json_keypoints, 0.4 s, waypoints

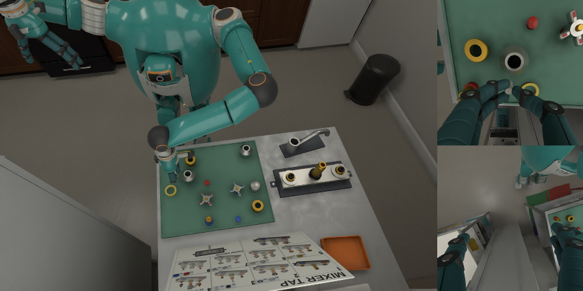R 289 -247 389, 0 0 -100, 0 100 0, 126, tips 0 -75 146, 12 74 147, -12 74 147. L 458 94 65, 0 0 -100, 97 26 0, 2, tips 0 11 145, 12 -8 147, -12 -9 147. Base. Camera 795 306 877, -50 -7 -86, -13 99 -1
{"right": {"points": [289.0, -247.2, 508.8, 288.9, -320.1, 388.6, 288.9, -174.0, 388.9], "thumb": [0.0, -74.9, 145.6], "index": [11.5, 73.7, 146.7], "middle": [-11.5, 73.7, 146.7]}, "left": {"points": [457.7, 94.7, 185.4, 468.4, 97.2, 65.3, 446.8, 91.3, 65.4], "thumb": [0.0, 11.1, 145.2], "index": [11.5, -8.2, 146.5], "middle": [-11.5, -8.5, 147.1]}, "base": [0.0, 0.0, 0.000]}

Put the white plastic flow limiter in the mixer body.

{"right": {"points": [288.9, -247.1, 508.8, 288.8, -320.0, 388.7, 288.8, -173.9, 388.9]}, "left": {"points": [448.4, 161.4, 231.1, 457.7, 163.7, 111.1, 438.4, 158.5, 111.1], "thumb": [0.0, 6.9, 143.6], "index": [11.5, -5.5, 145.6], "middle": [-11.5, -5.4, 145.6]}, "base": [0.1, 0.0, 0.000]}
